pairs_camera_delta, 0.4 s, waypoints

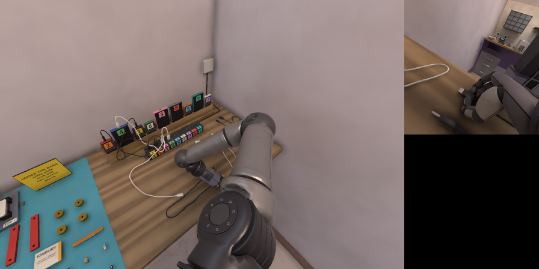R 78 193 705, 42 39 82, 68 47 -56, 4, tips 15 26 90, 15 50 91, 5 37 60, -8 34 53. Base. Head -63 46. Camera 1493, 0 -69 -72

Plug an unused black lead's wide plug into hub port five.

position x=+0 y=-17 z=-17 rotation rx=-0.1 ry=+0.0 rz=+0.0 grip=-4 thumb thumb_x=+0 thumb_y=+8 thumb_z=-4 index index_x=+2 index_y=-8 index_z=-4 middle middle_x=+0 middle_y=+0 middle_z=-4 ring ring_x=+0 ring_y=+0 ring_z=-3 | base forward=+0 left=+0 turn_left=+0.0
